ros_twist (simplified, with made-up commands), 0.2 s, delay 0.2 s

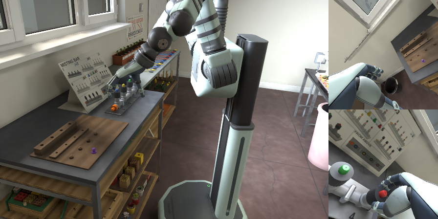R 416 -496 111, -1 0 -100, 80 -59 -1, 27, tips 11 20 104, 20 60 105, 5 59 105, -8 36 47. L 407 351 345, 0 0 -100, -100 0 0, 81, tips 13 10 103, 18 -89 104, 3 -89 105, -11 -90 102. Base. Camera 349 1122 662, -7 -90 -43, -100 6 5

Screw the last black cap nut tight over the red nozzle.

right_twist: {linear: {x: 0.004, y: -0.003, z: 0.003}, angular: {x: -0.01, y: -0.03, z: -1.92}}
right_gripper: {position: 0.012}
right_thumb: {thumb_x: -0.004, thumb_y: -0.004, thumb_z: 0.005}
right_index: {index_x: -0.004, index_y: -0.006, index_z: 0.000}
right_middle: {middle_x: 0.000, middle_y: 0.000, middle_z: 0.000}
right_ring: {ring_x: 0.000, ring_y: 0.000, ring_z: 0.000}
left_twist: {linear: {x: 0.001, y: 0.002, z: -0.001}, angular: {x: 0.00, y: 0.00, z: 0.00}}
left_gripper: {position: 0.081}
left_thumb: {thumb_x: 0.000, thumb_y: 0.000, thumb_z: 0.000}
left_index: {index_x: 0.000, index_y: 0.000, index_z: 0.000}
left_middle: {middle_x: 0.000, middle_y: 0.000, middle_z: 0.000}
left_ring: {ring_x: 0.000, ring_y: 0.000, ring_z: 0.000}
cmd_vel: {linear: {x: 0.000, y: 0.000}, angular: {z: 0.00}}
